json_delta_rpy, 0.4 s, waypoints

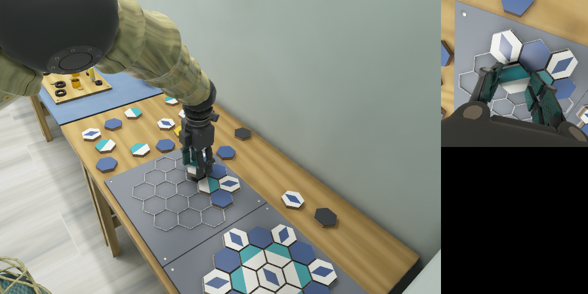R 738 -307 860, 1 0 -100, -8 -100 0, 55. Base. Camera 305 -825 1488, 55 54 -64, 74 -67 6

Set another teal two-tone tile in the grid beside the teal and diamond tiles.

{"arm": {"position": {"x": -0.7, "y": 2.8, "z": -10.1}, "rotation": {"roll": -0.5, "pitch": 0.1, "yaw": 0.5}, "grip": 0.47}}
